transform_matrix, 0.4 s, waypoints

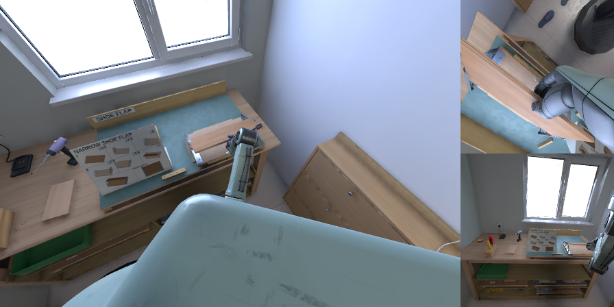R 202 -658 226, 64 -70 -33, -24 23 -95, 6, tips 19 51 147, 29 76 148, 9 75 148, -13 52 67. Base. Head -75 55. Camera 47 -71 934, 15 -56 -82, -97 -25 0
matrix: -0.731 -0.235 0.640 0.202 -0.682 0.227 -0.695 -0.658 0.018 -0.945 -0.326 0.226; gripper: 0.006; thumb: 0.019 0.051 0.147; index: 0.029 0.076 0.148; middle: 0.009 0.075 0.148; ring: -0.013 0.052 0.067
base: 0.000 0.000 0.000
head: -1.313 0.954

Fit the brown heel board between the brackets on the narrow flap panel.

matrix: -0.732 -0.233 0.640 0.211 -0.681 0.224 -0.697 -0.666 0.019 -0.946 -0.323 0.221; gripper: 0.000; thumb: 0.021 0.078 0.133; index: 0.028 0.066 0.144; middle: 0.007 0.058 0.141; ring: -0.013 0.051 0.067
base: 0.000 0.000 -0.001
head: -1.312 0.954
